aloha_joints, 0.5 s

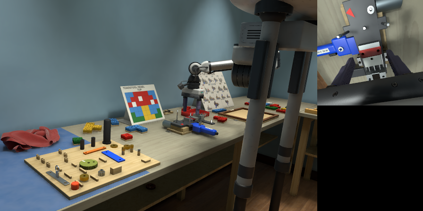R joints 82 99 -97 126 -86 79 -52, 605 -134 100, -1 0 -100, 100 7 -1, 71. Torso joints 616. Base. Camera -254 925 397, 71 -68 -20, -68 -73 7
[1.435, 1.734, -1.695, 2.195, -1.502, 1.379, -0.901, 0.64, 0.616, 0.000, 0.000, 0.000]

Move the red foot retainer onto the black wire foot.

[1.422, 1.699, -1.768, 2.193, -1.584, 1.338, -0.883, 0.64, 0.616, 0.000, 0.000, 0.000]
